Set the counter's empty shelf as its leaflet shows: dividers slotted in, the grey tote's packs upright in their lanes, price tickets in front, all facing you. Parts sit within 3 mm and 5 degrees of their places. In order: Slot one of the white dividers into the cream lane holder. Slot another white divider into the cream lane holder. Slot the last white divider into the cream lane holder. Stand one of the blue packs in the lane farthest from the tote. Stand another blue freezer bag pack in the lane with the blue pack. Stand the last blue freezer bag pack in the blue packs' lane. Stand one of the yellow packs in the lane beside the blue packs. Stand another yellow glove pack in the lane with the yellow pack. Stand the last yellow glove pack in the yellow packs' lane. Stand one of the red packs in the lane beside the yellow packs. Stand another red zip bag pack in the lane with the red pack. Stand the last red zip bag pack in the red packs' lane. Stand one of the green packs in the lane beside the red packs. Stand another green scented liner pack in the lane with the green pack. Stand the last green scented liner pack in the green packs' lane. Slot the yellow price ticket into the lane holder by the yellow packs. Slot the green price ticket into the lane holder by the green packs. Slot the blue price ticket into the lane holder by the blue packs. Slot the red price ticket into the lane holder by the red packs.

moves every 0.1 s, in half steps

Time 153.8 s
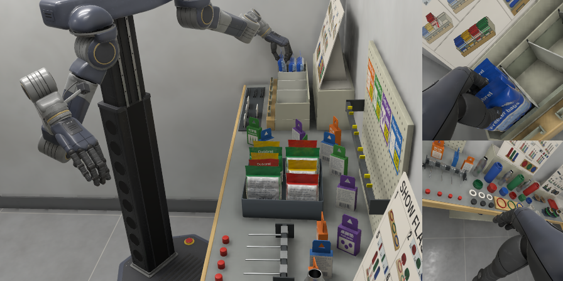C528 R415647498500600500576500435096t515488623i521606624m504606625r487607622l472604602e376657555 L569685768512599497406513532008t516464624i521441625m504441624r487444622l473444609e525626708

L496528500
L496516498497496494500t500494498i500504499m500499500r500499500l499498500
L496504498497490488500t500501500i500499500m500497501r500495500l499494500
L494498501497488486500t499509500i500493500m500492500r501489499l501492500
L494498499497488486500t499505500i500496500m500496500r501493499l500492500
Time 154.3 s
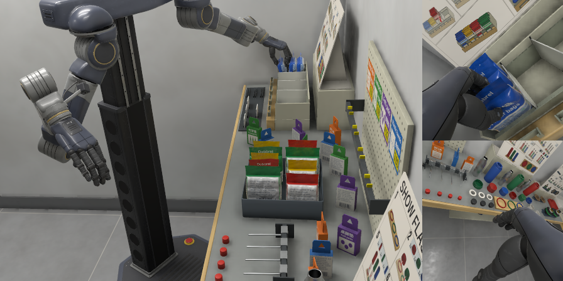C528 R415647498500600500576500435096t515488623i521606624m504606625r487607622l472604602e376657555 L569688768521598496406521525018t515469624i521436625m504436625r487437622l473437609e524629708

L496498500497492490500t500512500i500490500m500491500r501490499l500490500
L498496500500496496500t500508500i500493500r500493500l500491500
L498480500500498502500t500506500
L500462498501500506500t500501500i500499500l500497500e523484492
L502448498501500510500
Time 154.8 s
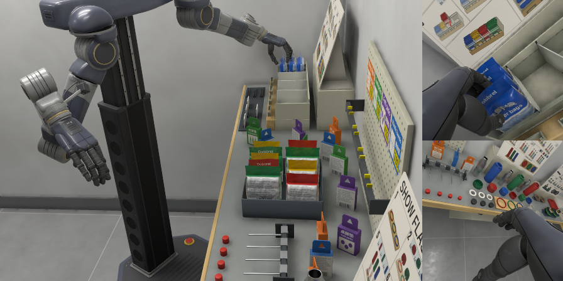C528 R415647498500600500576500435096t515488623i521606624m504606625r487607622l472604602e376657554 L569683768521598497405521522034t515478624i521429625m504429625r488429621l473427609e527629705

L502444498501500512500
L504444498502500520500
L508448499502500524500
L508458499504500522500
L506470499504500518500
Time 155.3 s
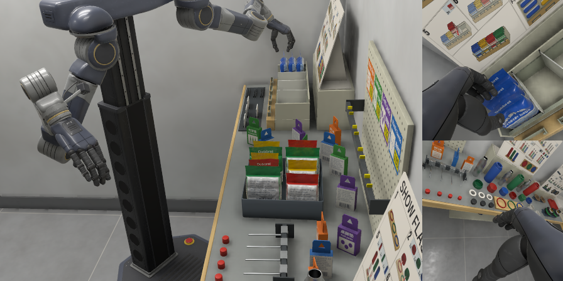C528 R415647498500600500576500435096t515488623i521606624m504606625r487607622l472604602e376657554 L570669768502600500403503522033t515477624i521429625m504429625r488428621l472427609e532623704

L502482498501500510500
hold
L498498500
hold
L498498496
